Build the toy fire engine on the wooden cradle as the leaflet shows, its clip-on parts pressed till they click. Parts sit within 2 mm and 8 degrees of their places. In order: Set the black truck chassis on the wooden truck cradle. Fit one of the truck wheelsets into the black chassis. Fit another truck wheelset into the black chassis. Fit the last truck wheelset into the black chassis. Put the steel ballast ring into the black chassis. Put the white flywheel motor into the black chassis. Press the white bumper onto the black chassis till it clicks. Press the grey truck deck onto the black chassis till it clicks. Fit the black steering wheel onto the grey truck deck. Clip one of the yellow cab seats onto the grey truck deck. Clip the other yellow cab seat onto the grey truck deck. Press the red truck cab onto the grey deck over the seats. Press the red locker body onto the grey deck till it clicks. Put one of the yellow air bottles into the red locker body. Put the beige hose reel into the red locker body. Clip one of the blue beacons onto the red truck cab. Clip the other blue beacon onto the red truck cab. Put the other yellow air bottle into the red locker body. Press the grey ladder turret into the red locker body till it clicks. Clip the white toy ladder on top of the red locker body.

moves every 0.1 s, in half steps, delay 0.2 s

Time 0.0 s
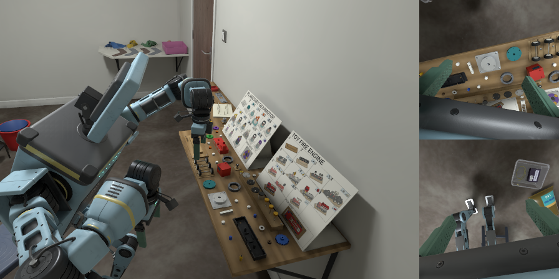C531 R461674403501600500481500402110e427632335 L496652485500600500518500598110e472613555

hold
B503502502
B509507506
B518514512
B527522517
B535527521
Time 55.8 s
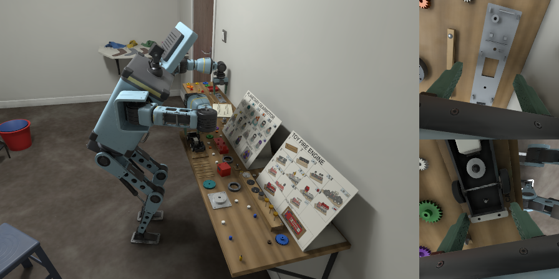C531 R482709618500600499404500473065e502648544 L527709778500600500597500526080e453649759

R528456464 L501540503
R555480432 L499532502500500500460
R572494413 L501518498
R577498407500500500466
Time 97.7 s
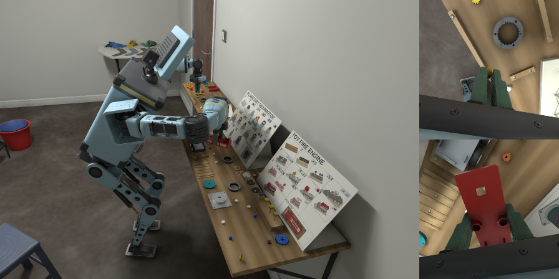C531 R518693572500600501536499593050e493635499 L484695743500600502591501459008e408647741

R494494508500432500500 L504496373
R494498508500432500500 L503498371
R493498510500432500500 L502498373
R493498510500432500500 L502498373
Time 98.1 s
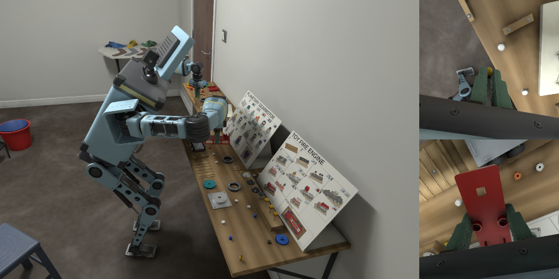C531 R517693574500600500485500599050e494636501 L485695715500600502591501459008e415648741

R494498508500432500500 L502498373
R494498508500432500500e503498503 L504496373
R493498510500432500500e501496507 L504496373e612492472
R492498509500434500500 L502498374e614486462
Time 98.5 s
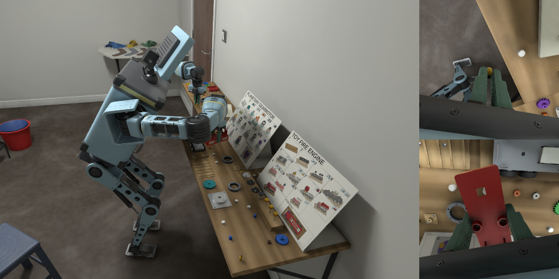C531 R515693576500600500437500578050e494637502 L485695687500600501591500459008e434648739

R492498509500432500500 L502498374
R493500510502432501500 L503498377
R493502512502434501500 L501500387
R491504511500432500500 L501504400e591496430
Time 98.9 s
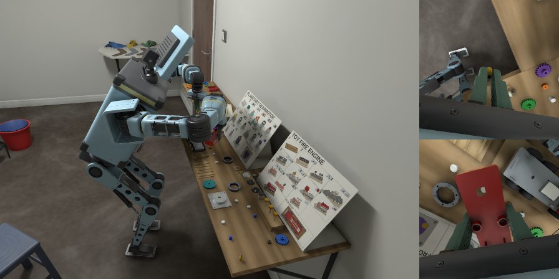C531 R513692578500600500407500536050e495637504 L486694660501600501591500459008e460646727

R492506509500432500500 L502512420e569494436
R495508507500438500500 L503514442e548502449
R498506504500462500500 L502510470
L499506491
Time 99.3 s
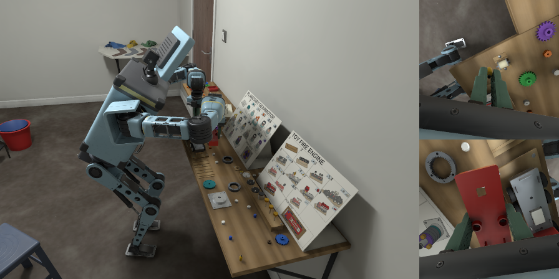C531 R512693581500600500401500486050e496639505 L487695639501600501591500459008e477645714

R499498502500498500500
hold
hold
hold
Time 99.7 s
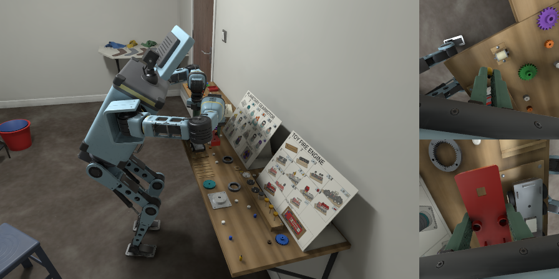C531 R511694581500600500403500474050e496640506 L487697637501600500591499459008e477646713

L499498502
hold
hold
hold
R483484504 L511494524
